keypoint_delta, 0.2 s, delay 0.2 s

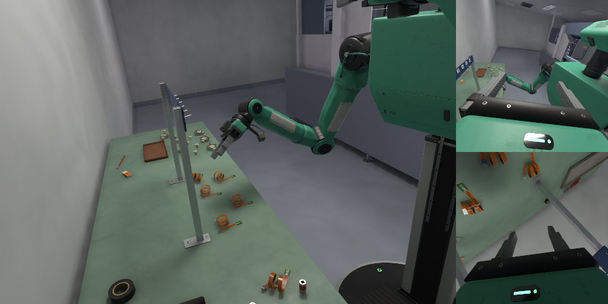R -79 401 931, -62 52 -59, 36 -48 -80, 67. L 271 -14 613, -2 10 99, 100 1 2, 110. Camera 596, -4 39 92, 99 11 0

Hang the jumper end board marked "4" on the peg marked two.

R518502405520512489547541501 L500500500500500499500500499
